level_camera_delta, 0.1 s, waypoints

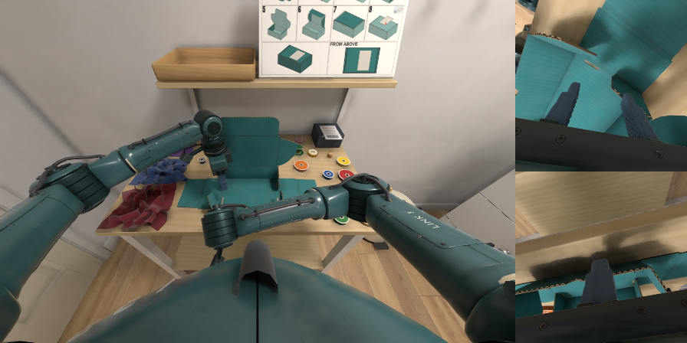R -70 482 257, 0 86 52, -100 0 0, 0. L -123 446 395, 4 100 -7, -33 8 94, 57. Base. Head 0 46. Camera 527, 0 72 70, 100 0 0

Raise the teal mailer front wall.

R500500505499500500500 L498508500498500500501 B501500500
